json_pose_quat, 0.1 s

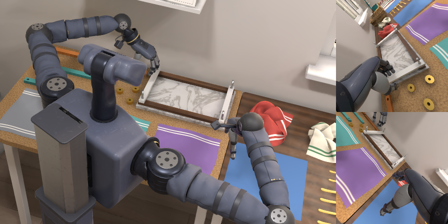R 405 -245 931, 0 0 -100, 74 67 0, 96, tips 15 -12 123, 21 106 124, 4 106 125, -13 107 122, -28 104 102. L 533 253 885, 0 1 -100, -45 89 0, 28, tips 15 -25 124, 21 -68 125, 4 -68 125, -13 -69 121, -28 -71 110. Base. Camera -675 -733 2144, 59 42 -69, 63 -77 8
{"right": {"position": [0.405, -0.245, 0.931], "rotation": [0.001, -0.408, -0.913, 0.000], "gripper": 0.096, "thumb": [0.015, -0.012, 0.123], "index": [0.021, 0.106, 0.124], "middle": [0.004, 0.106, 0.125], "ring": [-0.013, 0.107, 0.122], "little": [-0.028, 0.104, 0.102]}, "left": {"position": [0.533, 0.253, 0.885], "rotation": [0.002, -0.231, 0.973, 0.003], "gripper": 0.028, "thumb": [0.015, -0.025, 0.124], "index": [0.021, -0.068, 0.125], "middle": [0.004, -0.068, 0.125], "ring": [-0.013, -0.069, 0.121], "little": [-0.028, -0.071, 0.110]}, "base": [0.000, 0.000, 0.000]}

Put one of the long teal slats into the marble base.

{"right": {"position": [0.405, -0.245, 0.932]}, "left": {"position": [0.522, 0.279, 0.895], "rotation": [0.001, -0.303, 0.953, 0.001], "little": [-0.027, -0.071, 0.110]}}
